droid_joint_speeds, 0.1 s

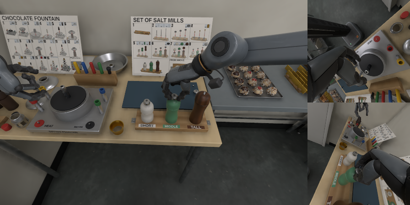R joints 114 76 -121 112 -42 31 136, 485 -73 1020, 0 1 -100, 37 93 1, 17, tips 16 30 123, 25 63 124, 6 63 124, -14 43 56. L joints 43 112 -50 97 -49 75 -2, 502 395 1073, 70 -27 -66, 71 24 66, 56, tips 17 -10 124, 27 -83 125, 6 -83 124, -13 -40 66. Torso joints 641. Base. Head 0 49. Camera 128 0 1394, 66 0 -75, 0 -100 0

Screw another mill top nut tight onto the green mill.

[0.00, 0.00, 0.00, 0.00, 0.00, 0.00, 0.00, 0.99, -0.010, -0.040, 0.010, 0.000, 0.021, 0.004, 0.000, 0.015, 0.004, 0.000, 0.000, 0.000, 0.00, -0.05, 0.01, -0.03, 0.02, 0.05, 0.26, 0.42, 0.000, 0.000, 0.000, 0.000, 0.000, 0.000, 0.000, 0.000, 0.000, 0.000, 0.000, 0.000, 0.000, 0.000, 0.000, 0.00, 0.00, 0.00]
